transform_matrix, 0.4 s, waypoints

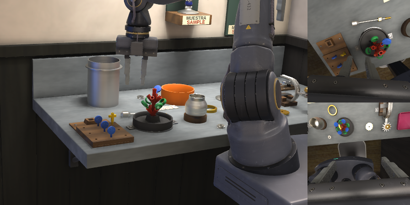R 307 -133 327, 0 0 -100, 0 -100 0, 110. L 439 302 137, -3 2 -100, -44 -90 -1, 31. Base. Camera -792 911 499, 84 -46 -29, -46 -88 6
right matrix: 1.000 0.000 -0.002 0.307 0.000 -1.000 0.000 -0.133 -0.002 0.000 -1.000 0.327; gripper: 0.110
left matrix: 0.897 -0.441 -0.026 0.439 -0.441 -0.897 0.022 0.302 -0.033 -0.008 -0.999 0.137; gripper: 0.031
base: 0.000 0.000 0.000

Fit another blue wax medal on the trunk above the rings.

right matrix: 1.000 0.000 -0.002 0.307 0.000 -1.000 -0.002 -0.133 -0.002 0.002 -1.000 0.327
left matrix: 0.957 -0.068 0.281 0.424 -0.067 -0.998 -0.012 0.390 0.281 -0.007 -0.960 0.091
